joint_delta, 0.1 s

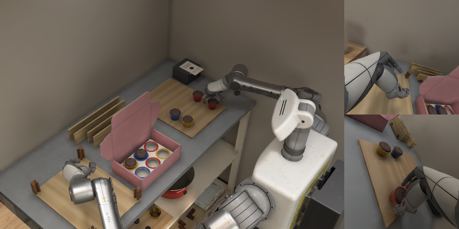R joints 23 64 -23 95 68 -55 -18, 656 -487 52, 10 -14 -99, 81 58 0, 42, tips 12 11 134, 16 91 136, 7 47 80, -11 44 71. L joints 26 56 -16 107 65 -44 67, 713 306 211, 22 -80 -56, -97 -26 -1, 34, tips 13 -16 134, 16 -85 136, 6 -47 80, -11 -44 72. Torso joints 762. Base. Camera -221 997 1501, 45 -59 -67, -78 -63 4

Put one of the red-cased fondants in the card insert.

R500500500499501500499496t501504500i501495500m500500500r500500500 L500500500500500500500501t500500500i500500500m500500499r500501500 B500500500
